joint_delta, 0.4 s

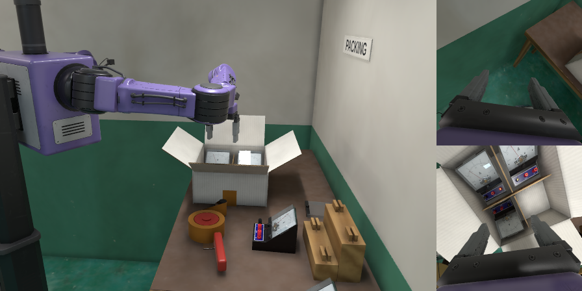R joints 79 59 101 99 48 111 -15, 528 -290 216, 4 1 -100, 31 -95 0, 87. L joints 119 84 62 130 51 67 22, 509 288 281, 60 -13 -79, -21 -98 0, 82. Torso joints 821. Base. Camera -419 -1056 601, 73 60 -32, 64 -77 1

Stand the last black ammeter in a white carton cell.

R506645518577517529612500 L500500500500500500500500 B500500500
